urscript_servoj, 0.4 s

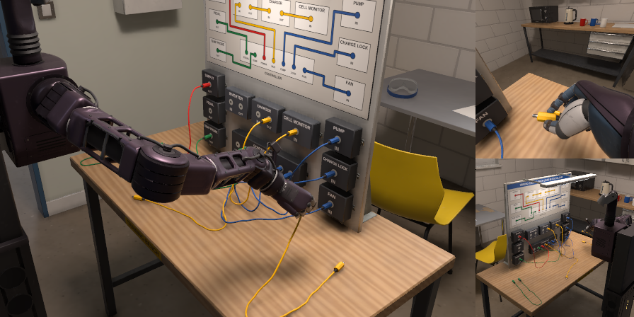R joints 43 82 -62 101 31 -51 137, 510 -466 964, 61 22 -76, 22 -97 -11, 3, tips 13 27 104, 17 48 105, 6 38 53, -8 35 47, -18 35 43. Torso joints 714. Base. Camera -195 -1116 1568, 54 71 -45, 80 -61 0
servoj([0.7557, 1.4251, -1.0842, 1.7587, 0.5432, -0.8935, 2.3838])
rq_move(247)
set_thumb([0.013, 0.027, 0.104])
set_index([0.017, 0.048, 0.105])
set_middle([0.006, 0.038, 0.053])
set_ring([-0.008, 0.035, 0.047])
set_little([-0.018, 0.035, 0.043])
set_torso([0.714])
set_base([0.000, 0.000, 0.0000])

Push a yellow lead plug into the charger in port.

servoj([0.8644, 1.5502, -0.9694, 1.9509, 0.8298, -1.0579, 2.2659])
rq_move(255)
set_thumb([0.017, 0.049, 0.095])
set_index([0.018, 0.026, 0.094])
set_middle([0.006, 0.038, 0.052])
set_ring([-0.009, 0.035, 0.047])
set_little([-0.018, 0.034, 0.044])
set_base([0.000, 0.000, 0.0005])
